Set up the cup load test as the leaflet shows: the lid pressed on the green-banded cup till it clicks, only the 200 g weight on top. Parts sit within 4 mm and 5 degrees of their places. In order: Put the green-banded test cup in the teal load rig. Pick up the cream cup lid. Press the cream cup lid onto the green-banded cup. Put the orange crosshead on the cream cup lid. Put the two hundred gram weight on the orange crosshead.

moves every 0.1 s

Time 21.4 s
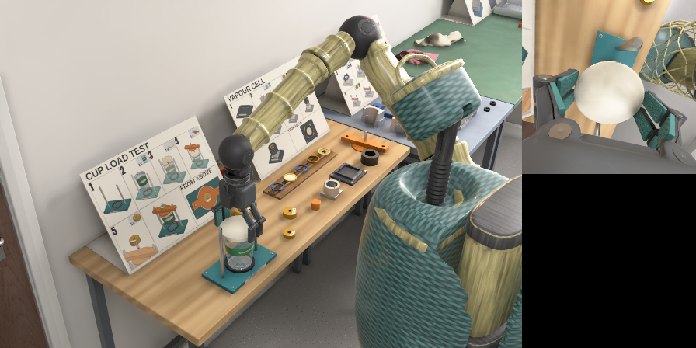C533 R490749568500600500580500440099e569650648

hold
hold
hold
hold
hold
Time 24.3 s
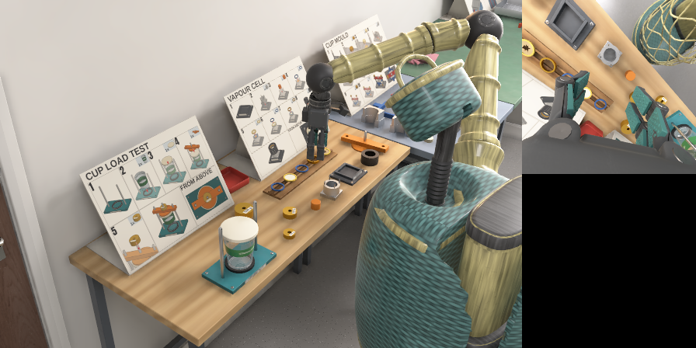C533 R548740656500600499479499402070e661656680

R529511544501516499500e536518504
R529511544501516500496e535519502
R529511544501517500500e534521502
R530511544501516499500e532521501
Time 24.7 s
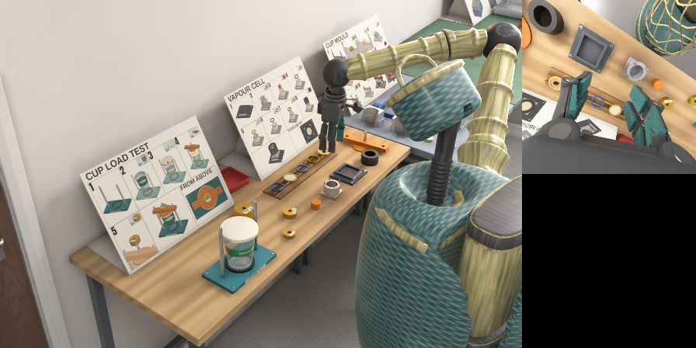C533 R560745675499600499456499410065e677666681

R530511544501511499500e530522501
R529511544e529524501
R529511544501501499500e527525501
R529511545e525525501
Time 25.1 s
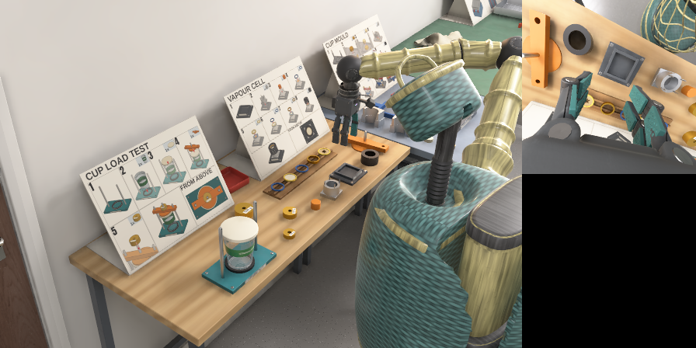C533 R573750694499600499450499414065e690677682

R529511545e524524500
R529511544e521524500
R530511544
R529511544
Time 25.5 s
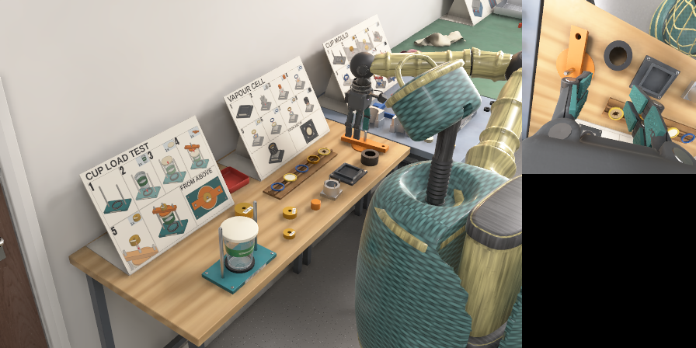C533 R585756714500600499450499414065e700688682

R527510542
R525509538e512517499
R519506528502500500500
R512503518
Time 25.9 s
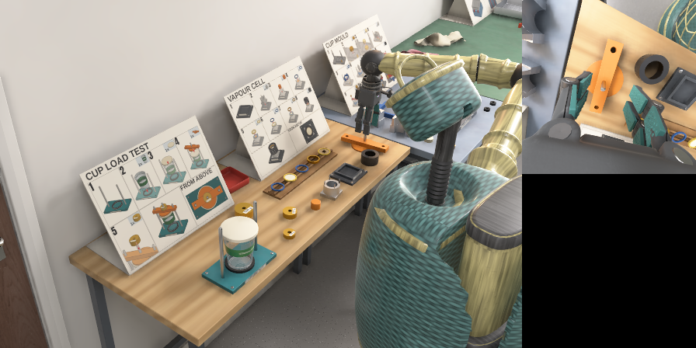C533 R595760728499600499450499414065e705695682

R505500509
R500499503501500499500
hold
hold
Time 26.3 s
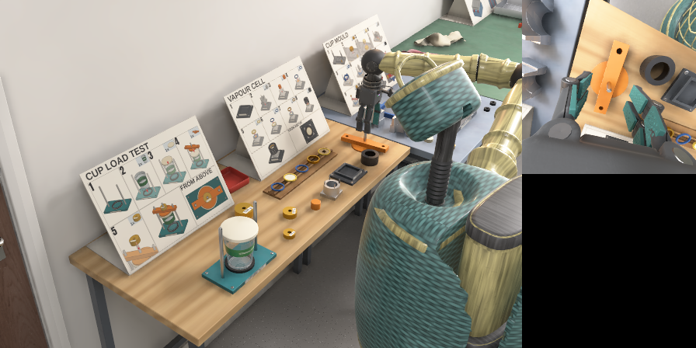C533 R595759729500600500450500414065e705695682

hold
hold
hold
hold
hold
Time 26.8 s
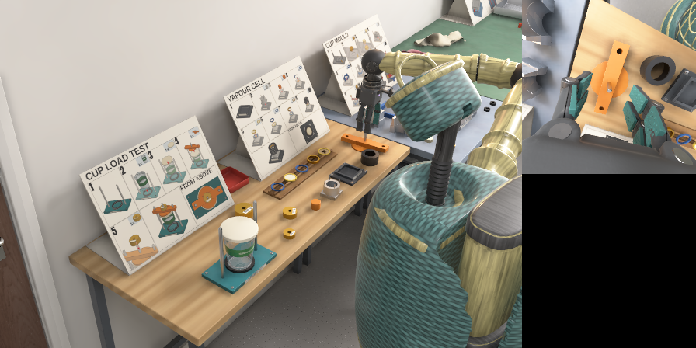C533 R595760730500600500450500414065e705695682

hold
R499499499
hold
hold
hold
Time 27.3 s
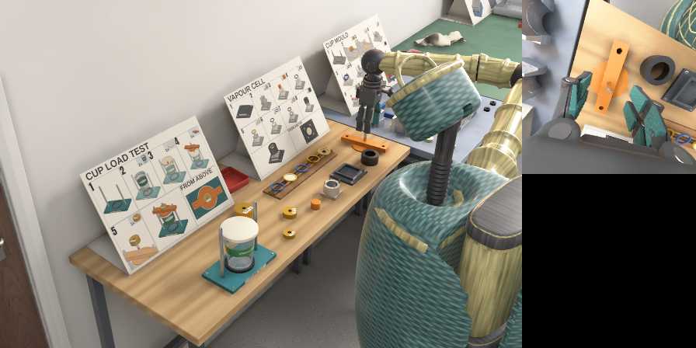C533 R595759729500600500450500414065e705695682

R499510499500500500492
R497521499500500500483
R497529500
R497531500500500500497
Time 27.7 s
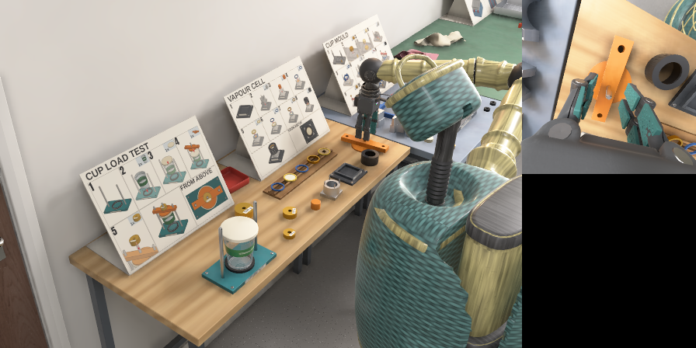C533 R594769730500600500450500414045e704696683

R498526499e498508504
R499519499
R500509499
R500502499
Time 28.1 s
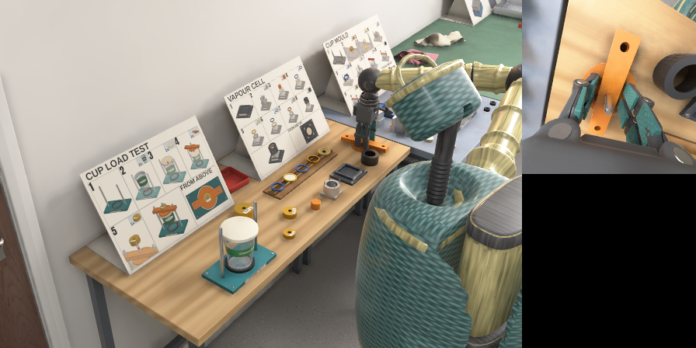C533 R594776730500600500450500414044e703698684

hold
R500499499500500500476
R500500500
hold
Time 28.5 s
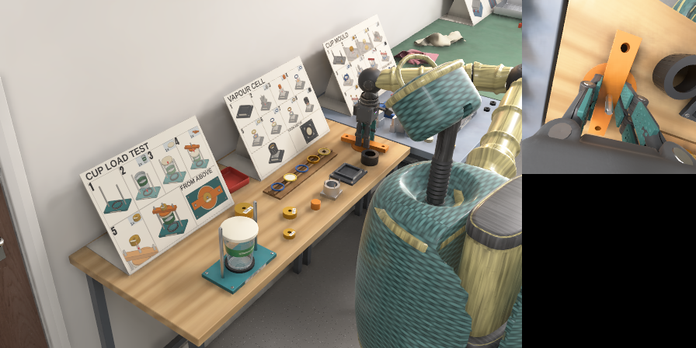C533 R594776730500600500450500414032e703698684

hold
hold
hold
R499488499
R498475497
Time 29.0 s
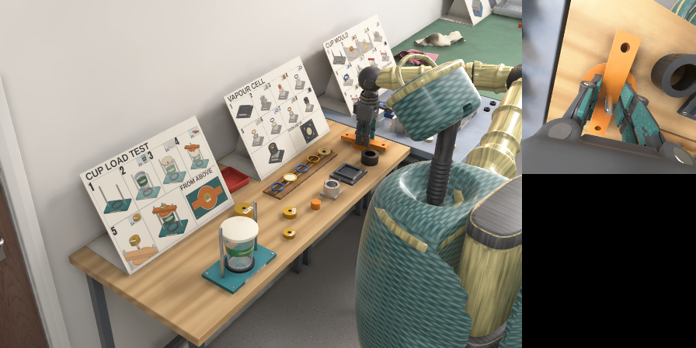C533 R594773730500600500450500414032e703698684

R494461491
R489453484500499500500e497486497
R482453475500497500500
R478459467500493500500
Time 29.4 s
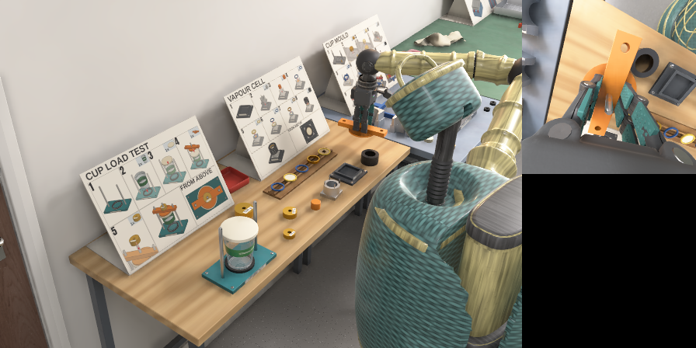C533 R589755721499600500452500412032e703692682

R474468461500489499500
R471474458500486499500
R470480456499485500500e481479501
R469484454499486501500e480482502
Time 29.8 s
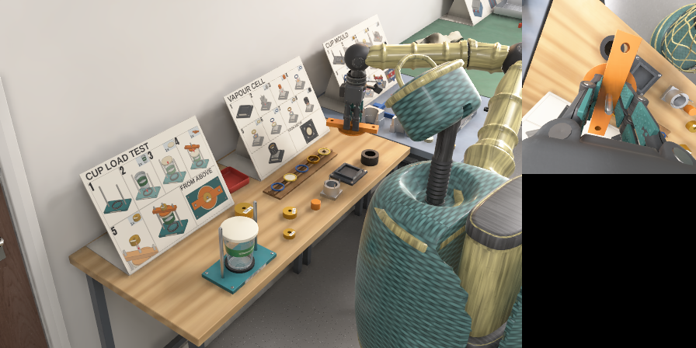C533 R577744703500600501471501404032e696681682

R469488453499487501500e477480502
R468490453499487500500e474477501
R468491453499487500500e471476500
R468491453499487501500e470477499
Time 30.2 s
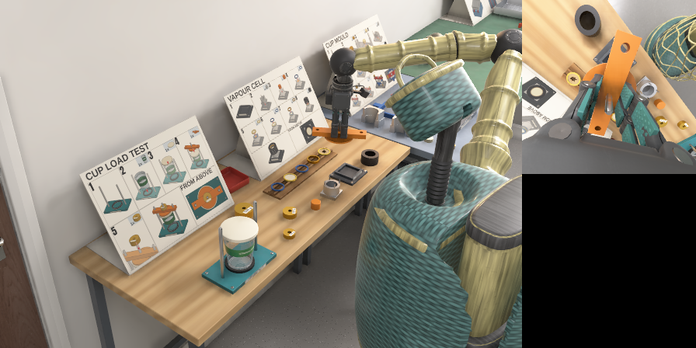C533 R564740683500600500490501401032e685671682

R468491452500488501500e468477499
R468491452500488500500e466477499
R468491453499488500500
R468491453499487501500
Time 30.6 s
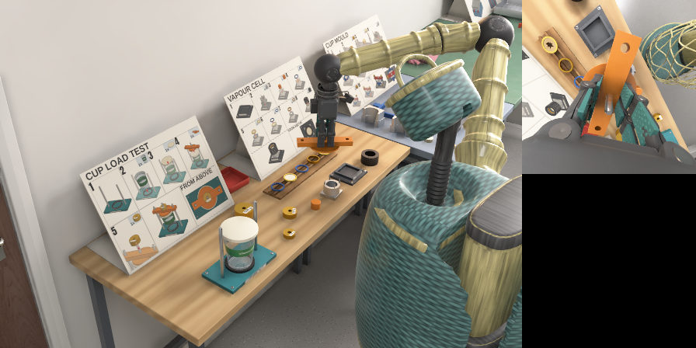C533 R551737663500600501508501400032e670660680

R469491453499487501500e462479495
R469491452499488501500e460481494
R468491453499488500500e458482493
R468491453499488500500e457483492
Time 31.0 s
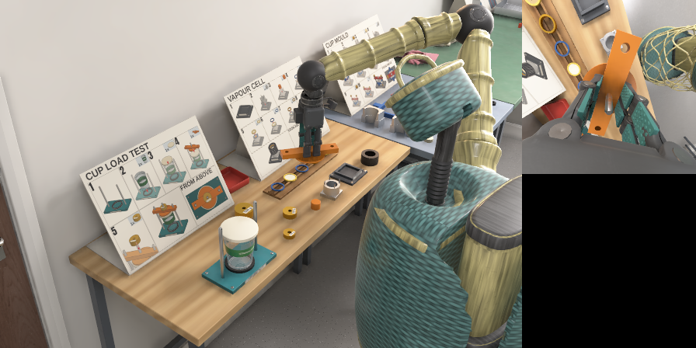C533 R538733642501600501526501403032e652651677

R468491453499488501500e457483490
R468491453499487501500e456484489
R468491452499487501500e455487488
R468491452499488500500e455488486
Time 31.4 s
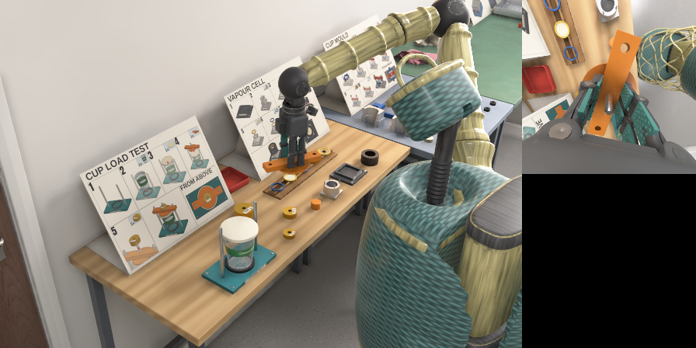C533 R525729622500600501543500410032e633644671

R469491453499488500500e455489484
R468491453499487501500e455491484
R468491453499487501500e455492482
R468491453500488501500e455494481
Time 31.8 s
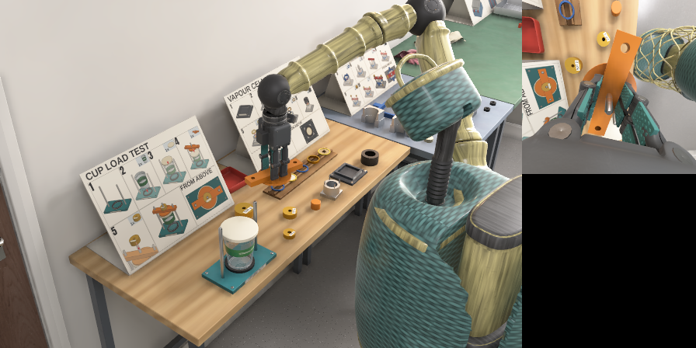C533 R512725602500600501559500419032e614639663

R468492452500487501500
R469494453499485500500
R469496454499484500500e455503480
R469498455499484501500e455506481
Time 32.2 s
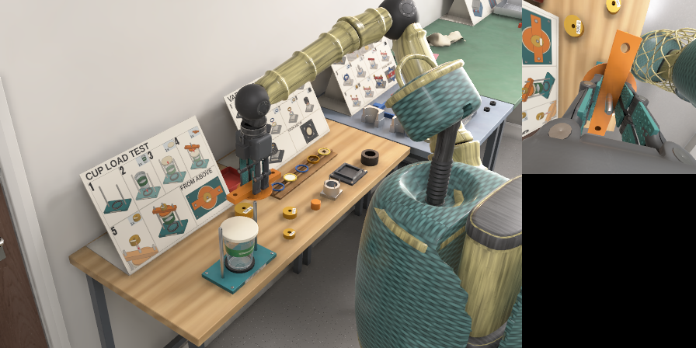C533 R499723582501600501575500434032e594638653

R471504458499488501500e458505479
R476509463e464503479
R485514475
R492514489
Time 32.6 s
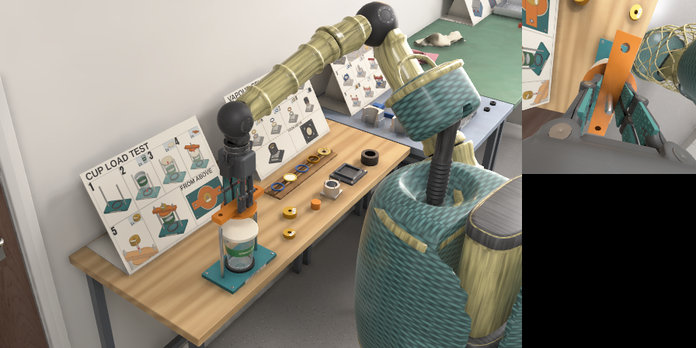C533 R491727568500600500580500440032e579639644

R497509497
hold
R500500499500499500500
hold
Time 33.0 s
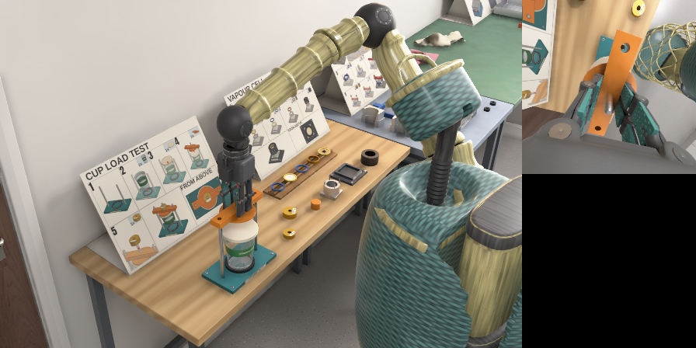C533 R490729568500600500580500441032e578640644

hold
hold
hold
R501504500
R501509501
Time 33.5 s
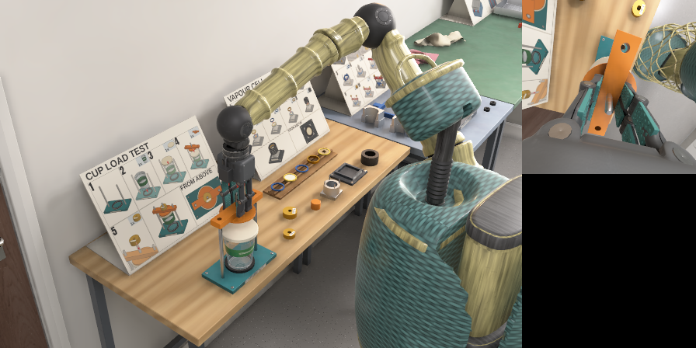C533 R490730568500600500581500441032e578640644

R500510501
R500509500
R500510499
R500513500e495505501
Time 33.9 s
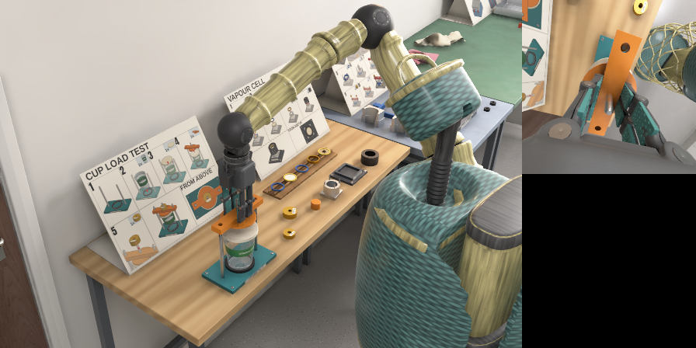C533 R491734568500600500580500441032e576641644

R500516500e494506502
R500517500e494506502
R501512499
R500508500500501500532
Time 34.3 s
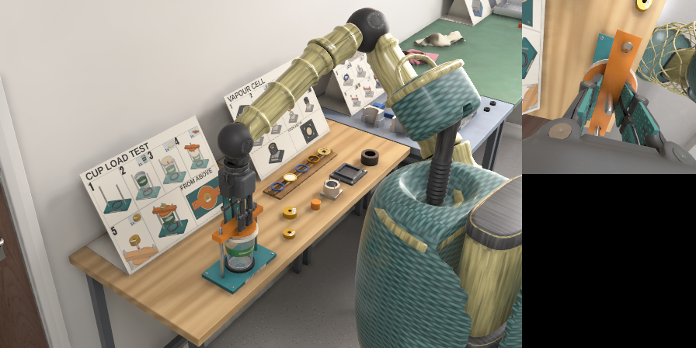C533 R491741568500600500580500441032e574643645

R500503500
R500501500500500500500
hold
hold
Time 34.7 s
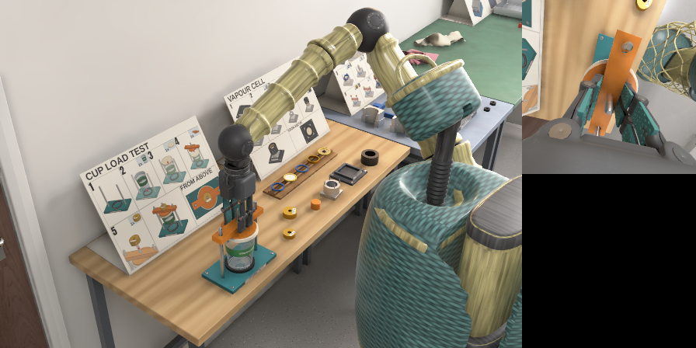C533 R491742568500600500580500440032e574643644

hold
hold
hold
hold
hold
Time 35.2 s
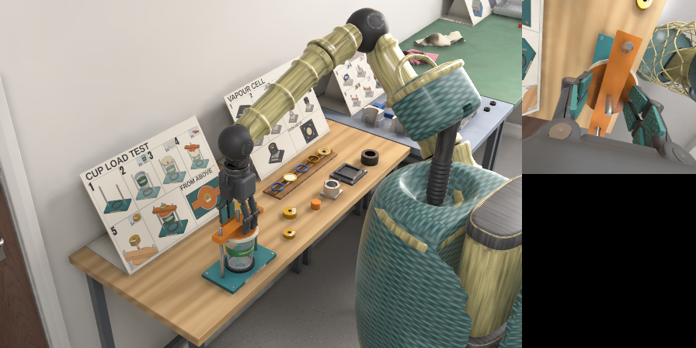C533 R491742568500600500580500440064e574643644

R501490501
R503479504
R508474513e520494510
R515476523500500500504e527497518
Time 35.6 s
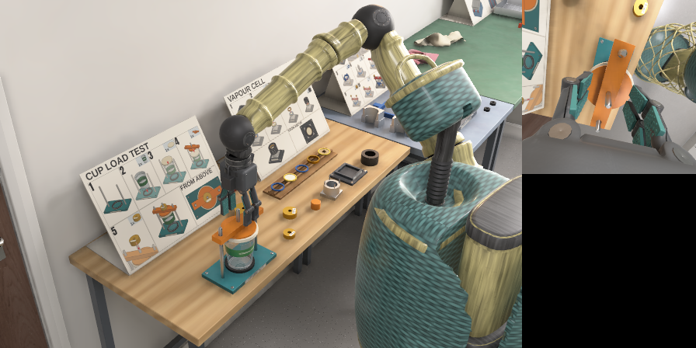C533 R492735571500600500580500440064e578641646

R522485535e535500525
R527494542500500500504e539503529
R529503545e540507531
R529509545e539509530
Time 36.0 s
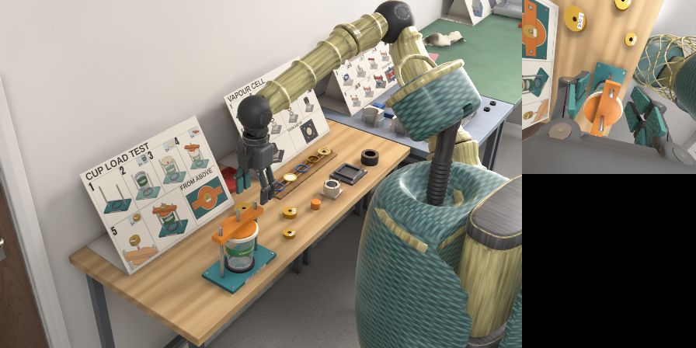C533 R503732588499600500580500440069e595643659

R528514544e537512528
R527518542501500499503e535514527
R526524540e531516525
R524529538e528518524
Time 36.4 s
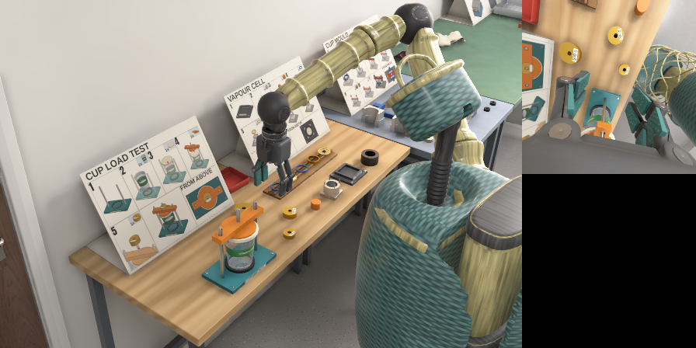C533 R514739607499600500580500440072e610649671

R522535534
R520539531
R518539527e515520518
R515536523e512520516
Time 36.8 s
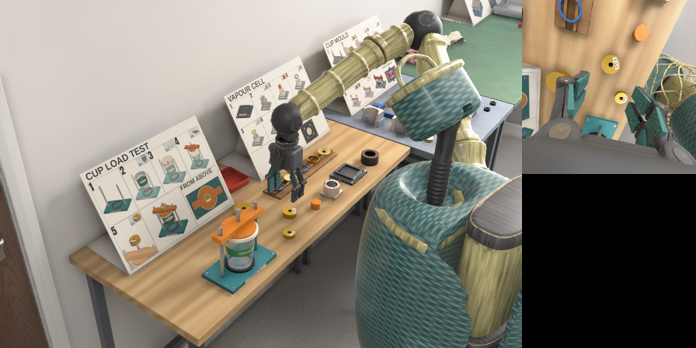C533 R523756621500600500580500440072e619658680

R511527517
R507517510
R503507504
hold
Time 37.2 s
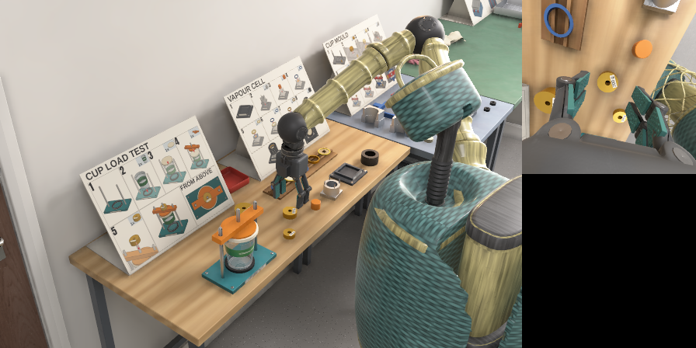C533 R526764626500600500580500440072e621662684

R500500500500500500500
hold
hold
hold
hold
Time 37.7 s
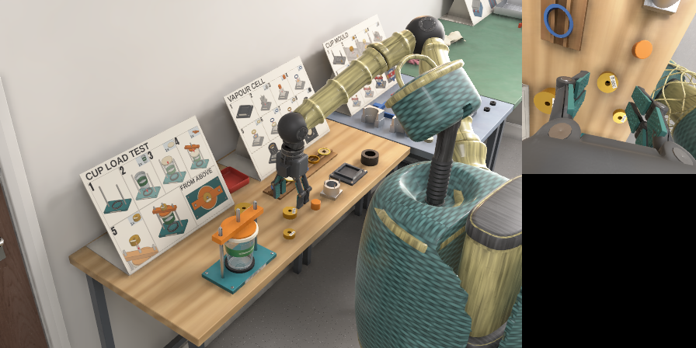C533 R526764626500600500580500440072e621662684

R499508500500500500492
R499517501500500500484
R499523501e491510505
R499524501500500500495e490511506
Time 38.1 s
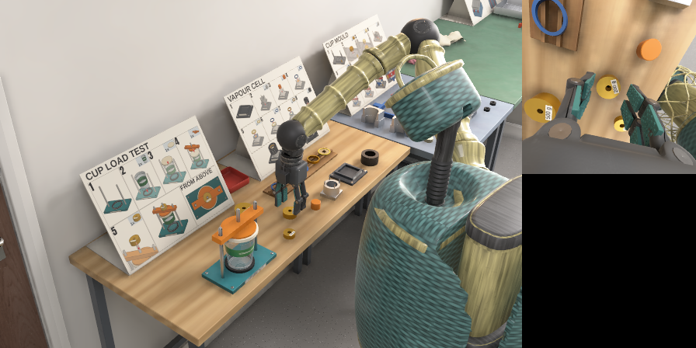C533 R526772627500600500580500440054e619664685

R500520500e491509504
R500515499
R500508500
R500502500
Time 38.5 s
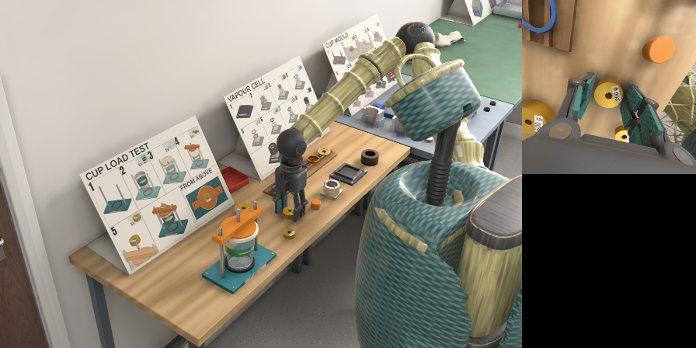C533 R526777627500600500580500440054e616667686

hold
R500499499500500500478
hold
R500500500
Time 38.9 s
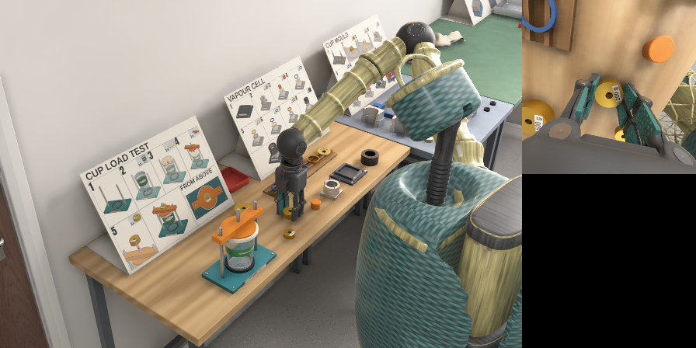C533 R526777627500600500580500440041e616667686

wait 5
R500501500
hold
hold
R499491499
R497480496
R493467488e501486491
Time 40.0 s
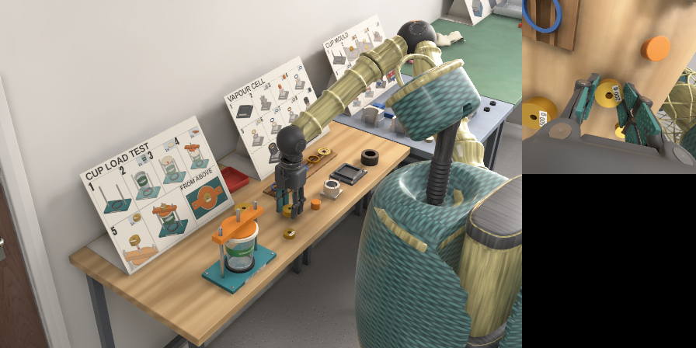C533 R525773626500600500580500440041e617665685

R488459481e496482488
R485456477e492479485
R483456475e489479483
R483458473e487480482
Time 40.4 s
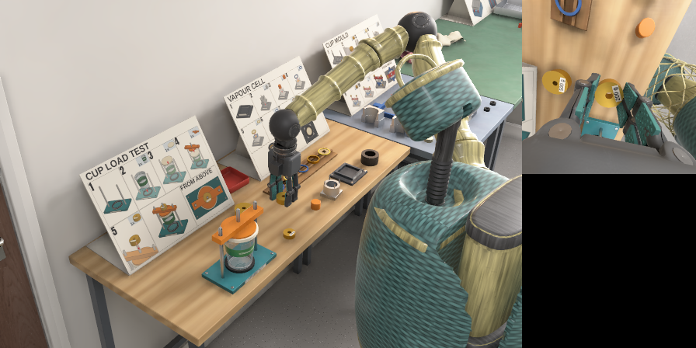C533 R520755617500600500580500440041e614656678

R483459472e486480481
R483460471e485481481
R482461471e485482480
R480463470e483483478
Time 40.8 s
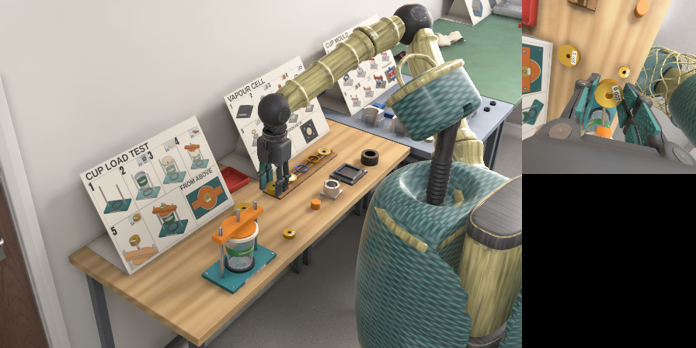C533 R512738604500600500580500440041e607648670

R479465468e480483477
R478468465e477484476
R477473463e474486474
R475481460e470489473
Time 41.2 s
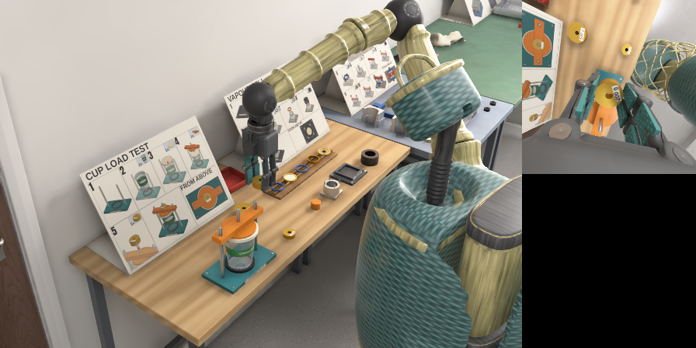C533 R503724589500600500580500440041e598641658

R474489458e467491472
R475499460e467495473
R478507465e469499477
R485510475
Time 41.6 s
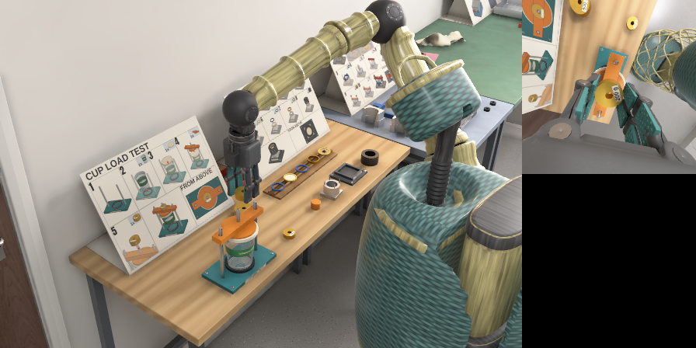C533 R493723572500600501580500440041e583638646

R491509485
R497505494
R499501499
hold
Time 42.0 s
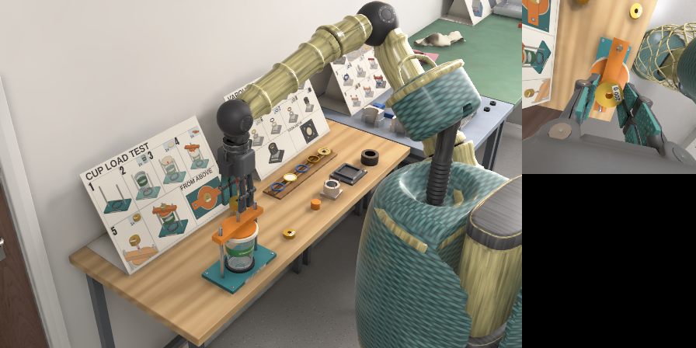C533 R491725568500600500580500440041e579638643

hold
hold
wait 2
R500504500
R500508500
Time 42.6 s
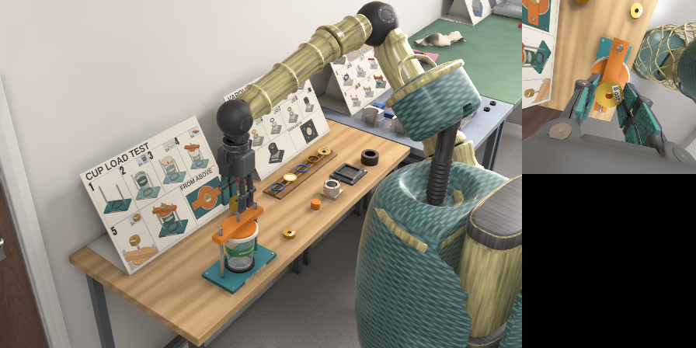C533 R491726568500600500580500440041e579639643

R500509499
R500509499
R501511500
R500514500e495506503
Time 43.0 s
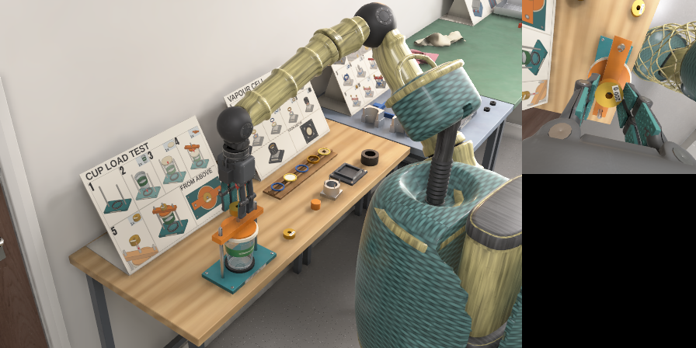C533 R491731568500600500580500440041e578639643

R500516500
R500516500
R500512499
R500509499500500500527
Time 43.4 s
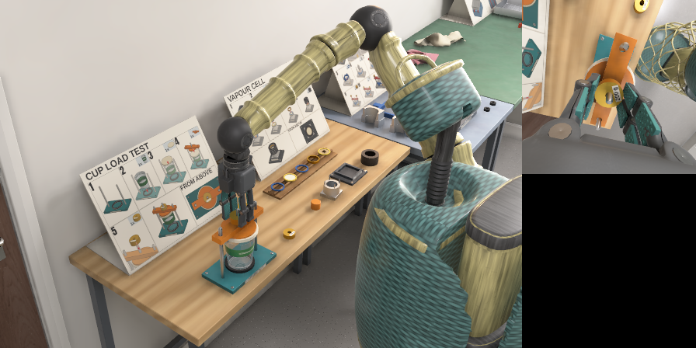C533 R490737568500600500580500440041e575642644

hold
R501501500
hold
hold
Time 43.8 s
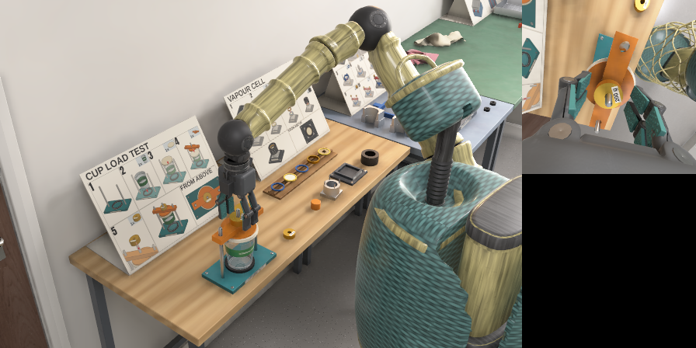C533 R491739568500600500580500440068e575642644

hold
R500490500
R500478500
R500464500e511492500
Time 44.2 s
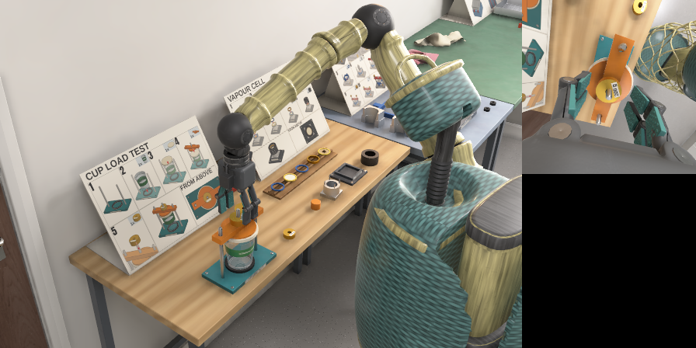C533 R491732568500600500580500440068e577640643

R502456498e514490499
R508456493e516487496
R517462487e517485494
R524471481e518485493
